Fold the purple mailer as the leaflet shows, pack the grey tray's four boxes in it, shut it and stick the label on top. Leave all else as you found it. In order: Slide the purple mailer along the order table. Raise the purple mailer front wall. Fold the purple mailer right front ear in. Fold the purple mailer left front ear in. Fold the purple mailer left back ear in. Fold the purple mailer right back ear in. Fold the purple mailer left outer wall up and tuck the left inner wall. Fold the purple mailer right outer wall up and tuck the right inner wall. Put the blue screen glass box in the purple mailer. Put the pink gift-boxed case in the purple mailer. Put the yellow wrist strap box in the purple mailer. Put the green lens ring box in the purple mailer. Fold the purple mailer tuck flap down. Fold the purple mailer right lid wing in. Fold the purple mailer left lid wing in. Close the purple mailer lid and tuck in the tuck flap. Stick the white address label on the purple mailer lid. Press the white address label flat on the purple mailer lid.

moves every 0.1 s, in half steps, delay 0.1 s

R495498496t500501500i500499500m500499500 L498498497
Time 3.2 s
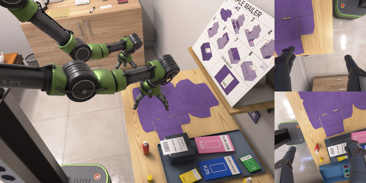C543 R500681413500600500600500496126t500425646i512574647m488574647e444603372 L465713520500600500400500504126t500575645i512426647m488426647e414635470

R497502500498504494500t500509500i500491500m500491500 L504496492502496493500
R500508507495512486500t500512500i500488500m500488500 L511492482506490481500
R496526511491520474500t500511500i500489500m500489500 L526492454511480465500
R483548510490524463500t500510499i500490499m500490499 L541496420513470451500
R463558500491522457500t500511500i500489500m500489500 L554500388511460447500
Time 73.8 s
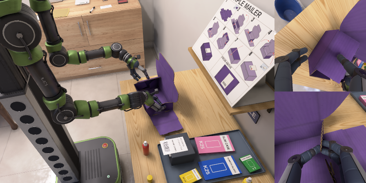C543 R517728456571570509513499401000t500495641i512512645m488509644e406661398 L489716509546586478566450443077t500553645i512459647m488459647e372661501

Lt500489500
Lt500490500
Lt500491500
hold
L497504500502500503500t500498500i500496500m500496500
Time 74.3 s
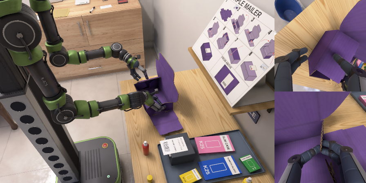C543 R517728456571570509513499401000t500495641i512512645m488509644e406661398 L489716509546586478566450443066t500542645i512459647m488459647e372661501

R492520499 L492504493498488507500t500505501i500492500m500492500
R492524499 L488504487496476511500t500501500i500497500m500497500
L485502479492466513500t500510501i500493500m500493500
R492524499 L485500476492462516500t500506500i500499500m500499500
L485502476491462514500t500514500i500493500m500493500
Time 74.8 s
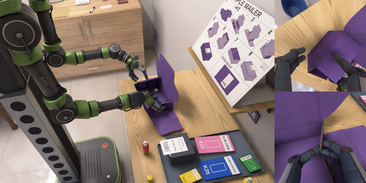C543 R517728456572569509513499401000t500495641i512512645m488509644e406661398 L487716507544588482578453459078t500547646i512452647m488452647e367660501

L489504478492464513500t500509499i500498500m500498500
L489506478492464513500t500514499i500493500m500493500
L490506480492464513500t500508499i500498500m500498500
L495506479493464508500
L502506479493464500500t500499500i500503500m500503500
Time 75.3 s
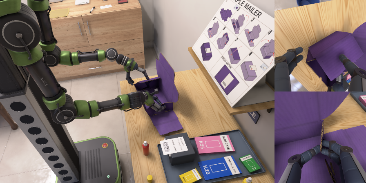C543 R517729456572569509513500401000t500495641i512512645m488509644e406661398 L484716502540591487590458486097t500561645i512447647m488447647e362659502

L505504484496476495500t500494501
L506504491497492492500i500504500m500504500
L505504496500504493500t500494501i500503500m500503500
L504504499501510494500t500491500i500504500m500504500
L506504501501512494500t500496501i500502500m500502500
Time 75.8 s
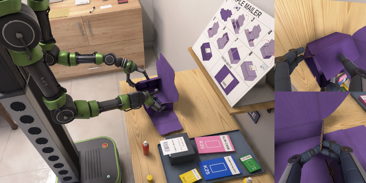C543 R517729456572569509513500401000t500495641i512512645m488509644e406661398 L485716501546588488588453495088t500556645i512451647m488450647e360659503

L506504501501512494500t500485501i500510500m500511500
L503504500501512494500t500474499i500518499m500519499
L503506500501514494500t500470497i500521498m500522498
L503508500500518493500t500473496i500521497m500523497
L504510502497524490500t500475494i500520496m500522496
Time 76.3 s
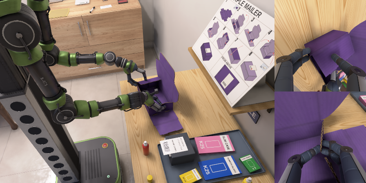C543 R517728456572569509513500401000t500495641i512512645m488509644e406661398 L486717501550585483585448488045t500532644i512470646m488468646e360659502

L506510501496526488500t500485496i500515497m500516497
L508508501497528485500t500495499i500509499m500509499
L510506500499520488500t500504502i500504500m500504500
L512506499500512493500t500506503i500502501m500502501
Lt500506502i500501501m500501500
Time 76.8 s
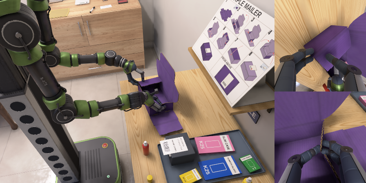C543 R517728456572569509513500401000t500495641i512512646m488509644e407661398 L486717501553580473578441477033t500525643i512475645m488475646e363659500

Lt500505502i500500501m500500501
Lt500504501
L510504497500502500500m500500501
L517510493506512511500t500504500i500498500m500499500
L524516489511522522500t500507501i500493501m500494500
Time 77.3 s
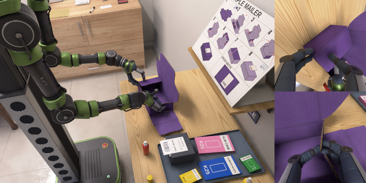C543 R517728456572569509513500401000t500495641i512512646m488509644e407661398 L486717501551581472578443475042t500531645i512472646m488471647e364659500

L525524487517528533500t500509501i500490501m500491500
L522530486517528537500i500491501m500492500
L517534490520518540500t500506500i500493500m500494500
L511530494523508538500t500504500i500495500m500495500
L502524503530516527500t500506500i500493500m500494500
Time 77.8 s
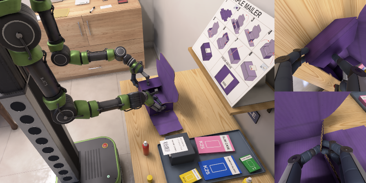C543 R517728456572569509513500401000t500495641i512512646m488509644e406661398 L490722499524594477584468457065t500541645i512460647m488460647e378661504

L493514510534536512500t500502500i500498500m500498500
L491510514535546497500t500497500i500503500m500502500
L496510511534546485500t500491500i500507500m500507500
L500512507531544477500
L504512505531542475500
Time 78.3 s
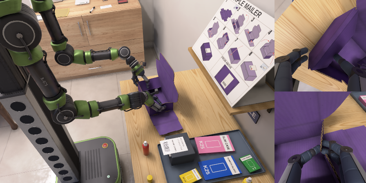C543 R517728456572569509513500401000t500495641i512512646m488508644e406661398 L489725501523597495568480430063t500542646i512462647m488462647e380661504

L506512505527538473500t500492499i500503499m500503499
L509514506524534472500t500493499i500504499m500504499
L509514506521532472500t500493499i500504499
L509516506521530475500t500494500i500504500m500504500
L512520506524534475500t500494500i500504500
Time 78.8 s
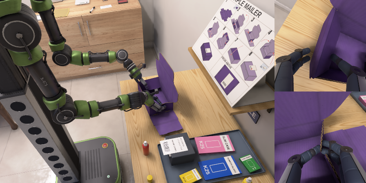C543 R517728456572569509513500401000t500495641i512512646m488508644e406661398 L492727502542591503544482412050t500534645i512467646m488467646e377661504

L513522508525534477500t500495500i500504500m500504500
L512518509520528483500t500495500i500504500m500504500
L507510510t500495500m500504500
L503506508i500503500
L500504507t500495500i500504500m500504500
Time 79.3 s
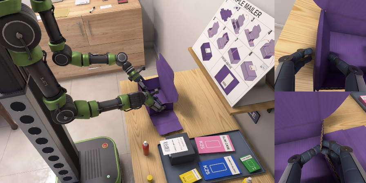C543 R517728456572569509513500401000t500495641i512512646m488508644e406661398 L494729503553585505527489404041t500529645i512472646m488472646e378661504

Lt500494499i500504500m500504500
Lt500492498i500505499m500505499
Lt500491498i500505499m500505499
Lt500491498i500505499m500505499
Lt500491498i500505499m500505499
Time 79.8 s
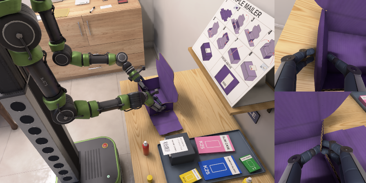C543 R517728456572569509513500401000t500495641i512512646m488508644e406661398 L494730503553585505527490404029t500524644i512478645m488478645e378661504

Lt500491498i500505499m500505499
Lt500490498i500506499m500506499
Lt500490497i500506499m500506499
Lt500490497i500506499m500507499
Lt500491497i500507498m500508498
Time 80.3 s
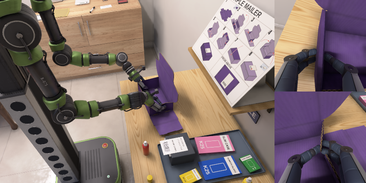C543 R517728456572569509513500401000t500495641i512512646m488508644e406661398 L494730504553585506527490404016t500517643i512484644m488483645e378661504

L498498504490500497500t500490497i500508498m500509498
L499498508482500496500t500490497i500508498m500510498
L497500510472500493500t500489496i500509498m500510497
L499500508468500491500t500486495m500510497
L499500508467500489500t500484494i500508498m500511497
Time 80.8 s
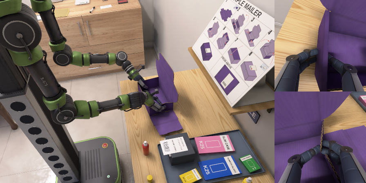C543 R517728456572569509513500401000t500495641i512512646m488508644e406661398 L493730504556583494526476406013t500517644i512488644m488486645e379661504

L499500508466500490500t500483493
L499500508470500493500t500482492i500508497m500512496
L499498506472498493500t500480491m500513496
Lt500479490m500514495
L500498503t500478489
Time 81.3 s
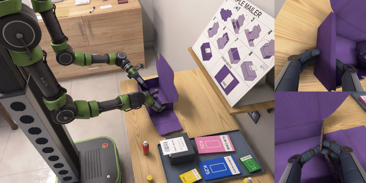C543 R517728456572569509513500401000t500495641i512512646m488508644e406661398 L493730505560577478524457413012t500517645i512491644m488485645e381661505

Lt500477488m500516494
L501498502496500498500
Lt500476487i500507497m500517493
hold
Lt500474486i500508497m500518493
hold
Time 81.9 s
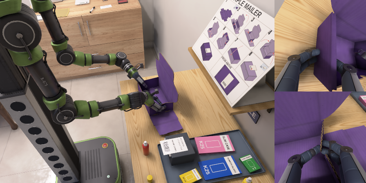C543 R517728456572569509513500401000t500495641i512512646m488508644e406661398 L493730505560577478524456413012t500517645i512491644m488485644e381661505

L500498503490498497500
L500498503478498494500
L500496503471498491500
L500496503468500491500
L500496503475500493500
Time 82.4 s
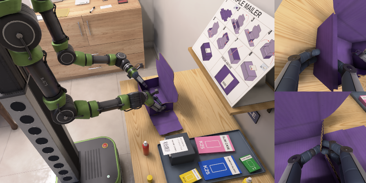C543 R517728456572569509513500401000t500495641i512512646m488508644e406661398 L493730505562573471523448418013t500517645i512491644m488484644e384661506

hold
L500496500500498500500
L500498497518498504500
L501500494534498510500
L501504494544498512500
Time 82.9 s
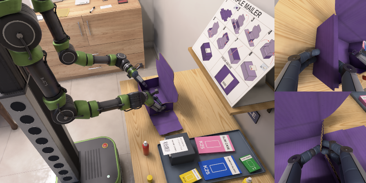C543 R517728456572569509513500401000t500495641i512512646m488508644e406661398 L493730505562574472523450417012t500517645i512491644m488484645e382661505

L501508494549500513500
L501514494552500514500
L499520496553500515500
L499524496555500517500t500480490i500511496m500518493
L499528496555500517500
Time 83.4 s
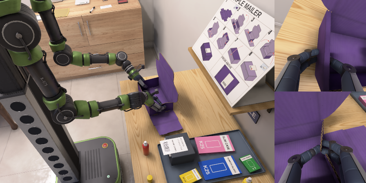C543 R517728456572569509513500401000t500495641i512512646m488508644e407661398 L494730505554584504527487405006t500511641i512489644m488488644e378661504

L499530496555500517500
L498528497545500514500t500483493i500514494m500514494
L497526500
hold
hold
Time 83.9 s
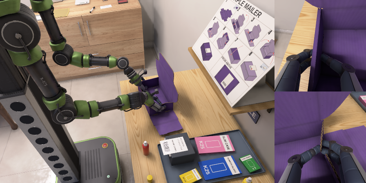C543 R517728456572569509513500401000t500495641i512512646m488509644e407661398 L494731504547583531528520406003t500507640i512487645m488489644e380661504

hold
L496528505
L496530505504502505500
L495532504513502508500
L497534502523502511500
L497534502530502510500
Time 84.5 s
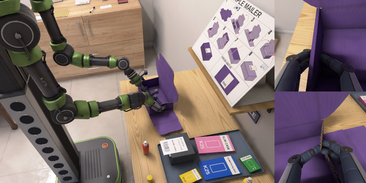C543 R517728456572569509513500401000t500495641i512512646m488509644e407661398 L494731504545582535527525407002t500506639i512486645m488488644e381661504

L497534502530502510500
L495532504525502507500
hold
hold
Lt500489495
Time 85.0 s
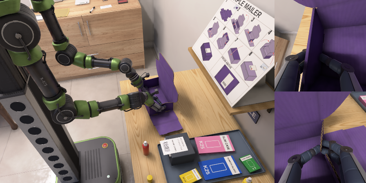C543 R517728456572569509513500401000t500495641i512512646m488509644e407661398 L494732504540581544527535410002t500505638i512484645m488488644e384661504

hold
R493522500501498504500t500514493i500482492m500486494 L492530506506506498500t500490496i500518493m500514494
R495512494501492504500t500512494i500484493m500488495 L490524507491506494500t500493498i500516494m500512495
R500500483501486504500t500510495i500485494m500489496 L492518509474504489500t500494499i500515495m500511496
R506498471501480504500i500486494m500490496 L490510510461504484500t500495499m500511496
R508496464500478503500t500507497i500490496m500492497 L491504512453504483500t500496499i500514495m500510496
